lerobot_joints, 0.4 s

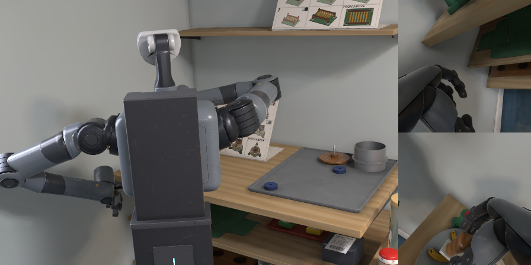R joints 87 47 -82 107 77 -47 29, 562 68 953, -2 -1 -100, 57 82 -2, 49, tips 17 13 124, 26 79 125, 6 79 125, -13 40 66. L joints -5 76 -48 131 -2 -54 85, 401 258 723, 0 0 -100, -100 -9 0, 16, tips 18 -24 107, 26 -69 109, 6 -44 75, -13 -40 67. Torso joints 597. Base. Camera -1278 -103 1530, 96 1 -29, -1 -100 -7
{"right_j1.pos": 87.2, "right_j2.pos": 47.5, "right_j3.pos": -81.9, "right_j4.pos": 107.2, "right_j5.pos": 77.5, "right_j6.pos": -47.5, "right_j7.pos": 29.1, "right_grip.pos": 51, "right_thumb_x.pos": 17.0, "right_thumb_y.pos": 13.3, "right_thumb_z.pos": 123.6, "right_index_x.pos": 26.4, "right_index_y.pos": 78.9, "right_index_z.pos": 125.0, "right_middle_x.pos": 5.6, "right_middle_y.pos": 79.4, "right_middle_z.pos": 124.8, "right_ring_x.pos": -13.1, "right_ring_y.pos": 40.2, "right_ring_z.pos": 65.8, "left_j1.pos": -5.5, "left_j2.pos": 75.7, "left_j3.pos": -48.4, "left_j4.pos": 131.3, "left_j5.pos": -2.2, "left_j6.pos": -53.8, "left_j7.pos": 84.9, "left_grip.pos": 17, "left_thumb_x.pos": 17.5, "left_thumb_y.pos": -24.0, "left_thumb_z.pos": 107.4, "left_index_x.pos": 26.0, "left_index_y.pos": -68.8, "left_index_z.pos": 109.0, "left_middle_x.pos": 5.6, "left_middle_y.pos": -43.9, "left_middle_z.pos": 74.9, "left_ring_x.pos": -13.1, "left_ring_y.pos": -40.4, "left_ring_z.pos": 66.6, "t1.pos": 597.4, "forward.pos": 0.0, "left.pos": 0.0, "turn_left.pos": 0.0}

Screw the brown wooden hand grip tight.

{"right_j1.pos": 84.1, "right_j2.pos": 40.1, "right_j3.pos": -71.0, "right_j4.pos": 88.5, "right_j5.pos": 112.2, "right_j6.pos": -59.9, "right_j7.pos": -35.1, "right_grip.pos": 51, "right_thumb_x.pos": 17.1, "right_thumb_y.pos": 13.5, "right_thumb_z.pos": 124.0, "right_index_x.pos": 26.4, "right_index_y.pos": 78.8, "right_index_z.pos": 125.1, "right_middle_x.pos": 5.6, "right_middle_y.pos": 79.5, "right_middle_z.pos": 124.9, "right_ring_x.pos": -13.3, "right_ring_y.pos": 40.2, "right_ring_z.pos": 66.0, "left_j1.pos": -5.5, "left_j2.pos": 75.8, "left_j3.pos": -48.4, "left_j4.pos": 131.3, "left_j5.pos": -2.2, "left_j6.pos": -53.8, "left_j7.pos": 84.9, "left_grip.pos": 17, "left_thumb_x.pos": 17.6, "left_thumb_y.pos": -23.8, "left_thumb_z.pos": 107.4, "left_index_x.pos": 26.3, "left_index_y.pos": -68.1, "left_index_z.pos": 109.0, "left_middle_x.pos": 5.6, "left_middle_y.pos": -44.0, "left_middle_z.pos": 74.2, "left_ring_x.pos": -13.1, "left_ring_y.pos": -40.4, "left_ring_z.pos": 66.7, "t1.pos": 596.7, "forward.pos": 0.0, "left.pos": 0.0, "turn_left.pos": 0.0}
